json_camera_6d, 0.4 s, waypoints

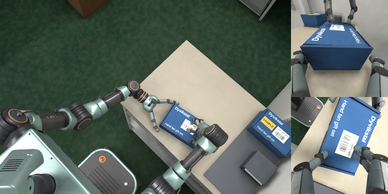R 231 170 1318, -21 7 97, 15 -98 11, 64, tips 0 -38 146, 12 43 146, -12 43 147. L 112 101 1401, 77 62 14, -58 78 -22, 126, tips 0 84 140, 12 -83 141, -12 -82 141. Base. Camera 2234, 0 -28 -96
{"right": {"position": [0.231, 0.170, 1.318], "rotation": [-0.966, -0.169, -0.197, 0.150, -0.983, 0.107], "gripper": 0.064, "thumb": [0.000, -0.038, 0.146], "index": [0.012, 0.043, 0.146], "middle": [-0.012, 0.043, 0.147]}, "left": {"position": [0.112, 0.101, 1.401], "rotation": [0.252, -0.089, -0.964, -0.583, 0.781, -0.225], "gripper": 0.126, "thumb": [0.000, 0.084, 0.140], "index": [0.012, -0.083, 0.141], "middle": [-0.012, -0.082, 0.141]}, "base": [0.000, 0.000, 0.000]}

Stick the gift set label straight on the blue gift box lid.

{"right": {"position": [0.231, 0.167, 1.290], "rotation": [-0.975, -0.142, -0.169, 0.140, -0.990, 0.024], "gripper": 0.069, "thumb": [0.000, -0.043, 0.146], "index": [0.012, 0.043, 0.147], "middle": [-0.012, 0.043, 0.147]}, "left": {"position": [0.083, 0.084, 1.406], "rotation": [0.255, -0.096, -0.962, -0.563, 0.794, -0.228], "gripper": 0.126, "thumb": [0.000, 0.084, 0.140], "index": [0.012, -0.083, 0.141], "middle": [-0.012, -0.082, 0.142]}, "base": [0.000, 0.000, 0.000]}
